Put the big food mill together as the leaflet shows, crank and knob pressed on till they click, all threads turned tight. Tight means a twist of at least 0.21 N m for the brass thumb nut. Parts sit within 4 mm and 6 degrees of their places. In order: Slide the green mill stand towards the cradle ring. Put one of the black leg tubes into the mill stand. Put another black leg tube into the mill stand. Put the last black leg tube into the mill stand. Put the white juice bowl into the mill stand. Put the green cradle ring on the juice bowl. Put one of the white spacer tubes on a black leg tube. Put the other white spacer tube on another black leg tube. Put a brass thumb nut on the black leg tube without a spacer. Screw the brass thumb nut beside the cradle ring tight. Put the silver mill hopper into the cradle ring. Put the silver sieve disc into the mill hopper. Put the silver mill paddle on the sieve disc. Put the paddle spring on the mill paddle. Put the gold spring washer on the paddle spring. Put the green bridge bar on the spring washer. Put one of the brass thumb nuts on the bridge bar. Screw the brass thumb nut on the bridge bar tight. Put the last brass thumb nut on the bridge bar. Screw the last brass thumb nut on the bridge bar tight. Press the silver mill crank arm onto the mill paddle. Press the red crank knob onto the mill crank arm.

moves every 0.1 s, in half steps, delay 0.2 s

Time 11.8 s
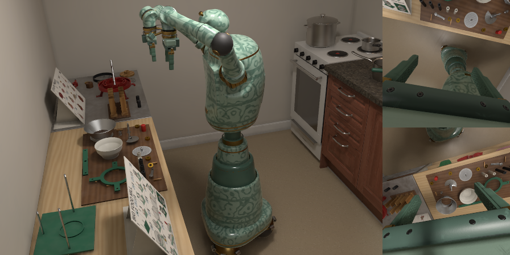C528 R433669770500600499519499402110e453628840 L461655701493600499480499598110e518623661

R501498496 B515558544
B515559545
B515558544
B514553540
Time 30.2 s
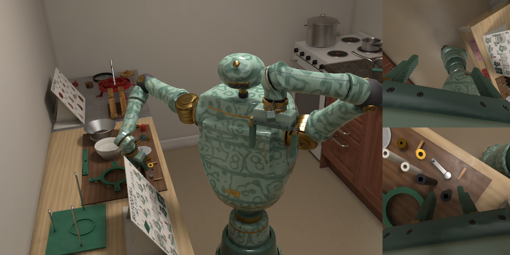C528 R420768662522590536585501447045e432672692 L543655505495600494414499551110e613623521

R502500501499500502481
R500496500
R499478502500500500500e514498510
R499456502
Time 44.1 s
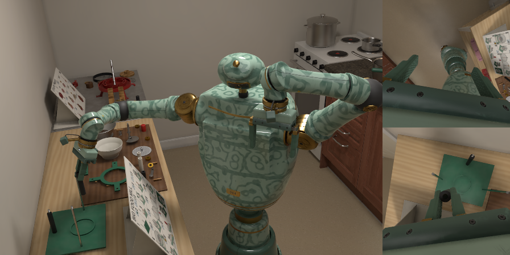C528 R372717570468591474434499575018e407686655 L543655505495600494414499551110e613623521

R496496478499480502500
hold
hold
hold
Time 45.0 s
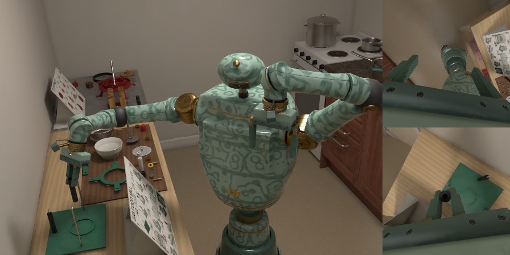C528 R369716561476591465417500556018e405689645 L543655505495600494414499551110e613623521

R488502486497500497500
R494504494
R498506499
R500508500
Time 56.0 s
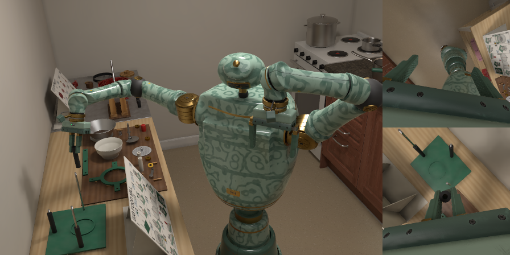C528 R358716619485591461406499534019e424673685 L543655505495600494414499551110e613623521

R487506473497500495500
R487504475
R491504483499500498500
R497504491
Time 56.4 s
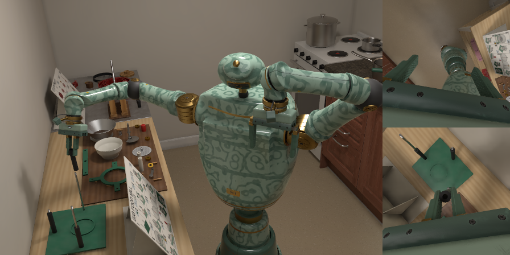C528 R356717615488591460406502534019e421673681 L543655505495600494414499551110e613623521

R501506498
R502508501
R500510500
R498510501
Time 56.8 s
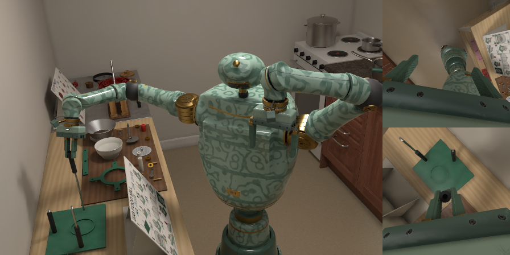C528 R355718613489591460406503534019e419674679 L543655505495600494414499551110e613623521

R495510503
R495512503
R495514503
R498512501
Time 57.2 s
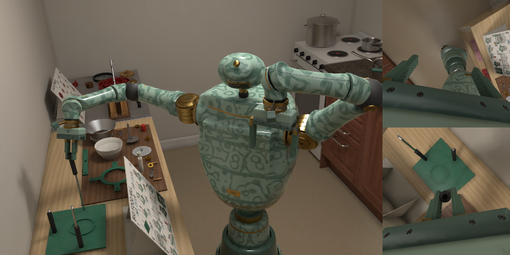C528 R355720613490591459406504533019e419674679 L544655505495600494414499551110e613623521

R498510501
hold
hold
hold
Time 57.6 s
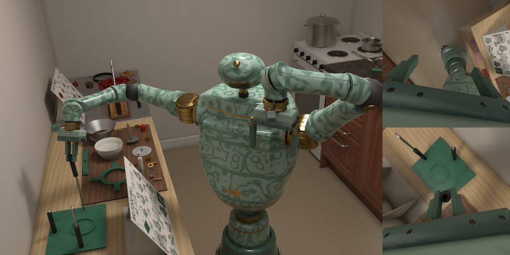C528 R355723613490591459406504534019e419674679 L544655505495600494414499551110e613623521

R500510500502500507500
R504518499503500511500
R504526499
R502536501e499510502
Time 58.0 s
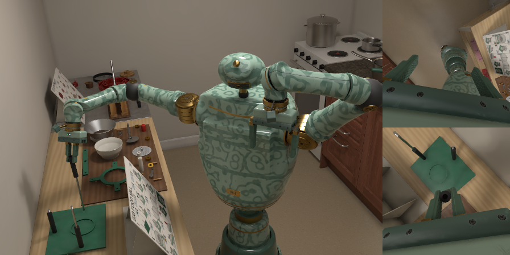C528 R355724613487591460406502533019e419674679 L543655505495600494414499551110e613623521

R500560500
R500580500
R500592500
R500596500
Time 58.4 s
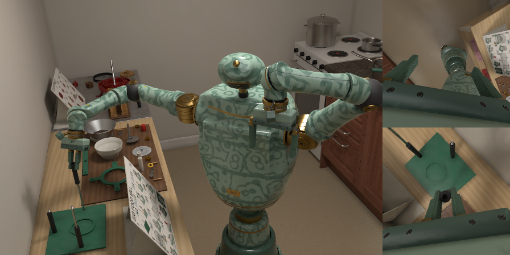C528 R356734613485591460406499533019e420675681 L543655505495600494414499551110e613623521

R499596502
R499594502502500501500
R500584500
R500570500
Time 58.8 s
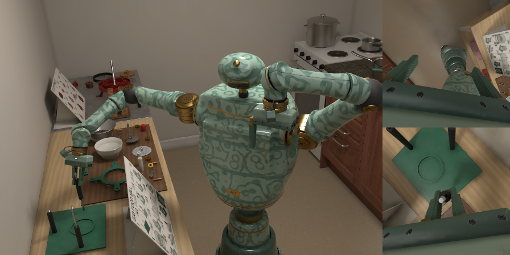C528 R356755613485591460406499533019e417677677 L543655505495600494414499551110e613623521

R500546500
R500526500499500502526
R499510502
hold
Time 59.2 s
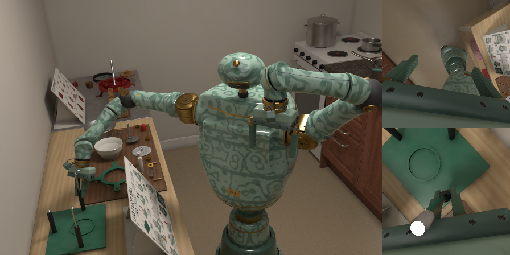C528 R356768613485591461406498533020e414680672 L543655505495600494414499551110e613623521

R502500501
R502494501
R502466501
R500432500
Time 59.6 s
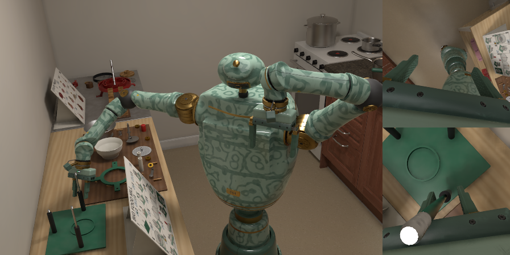C528 R356769613484591461406498533045e414680672 L543655505495600494414499551110e613623521

R500404500
R501390502501500498500e521488534
R505386512502502499500
R505392526504506499500
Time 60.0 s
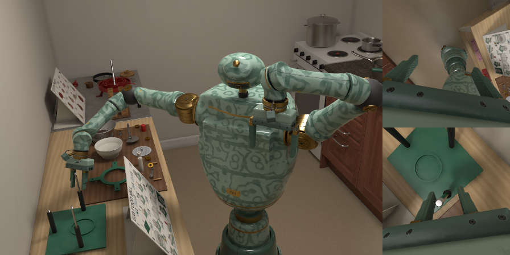C528 R356754613484591461406498533045e416677676 L543655505495600494414499551110e613623521

R508414555507512498500
R513436581509518498500
R518464612513524498500e551480551
R520488634518528497490e558480551
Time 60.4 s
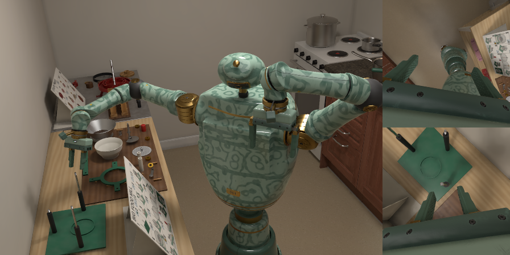C528 R357733622482592465408497539045e422674684 L543655505495600494414499551110e613623521

R524510643518532495500e559480547
R525526645519532493500e557480540
R525538645517532491500e549484532
R525546645517532491500e541486523
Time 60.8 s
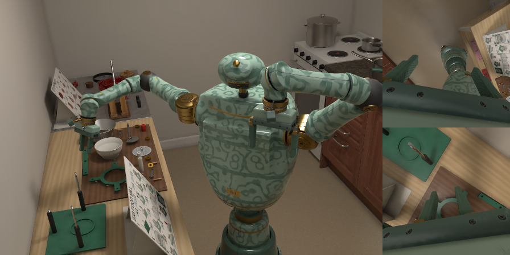C528 R362732649479596480418493557035e434670694 L543655505495600494414499551110e613623521

R526550644517532491500e534492519
R527550644517532491500e527498514
R527548644517532491500e520502510
R527548640517530491500e511506505
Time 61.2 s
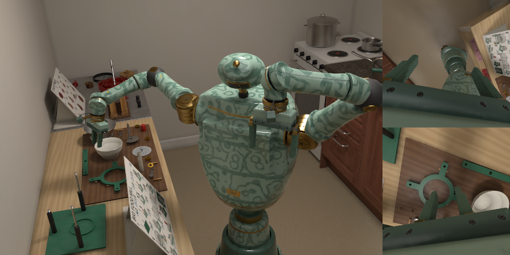C528 R367741680482598497433490574035e443667700 L543655505495600494414499551110e613623521

R524548620514526489500e498514501
R519546596511522491500e490518497
R512542564508516494500e489524497
R507534540505510497500e490522497
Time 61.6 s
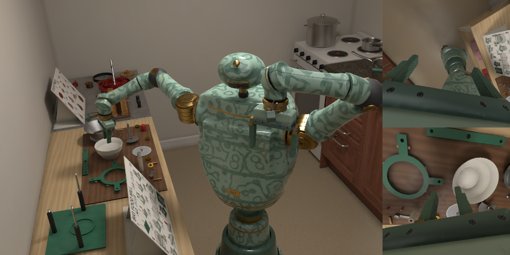C528 R373750705489599509448487584035e446669701 L543655505495600494414499551110e613623521

R501518517e492512498
hold
hold
hold
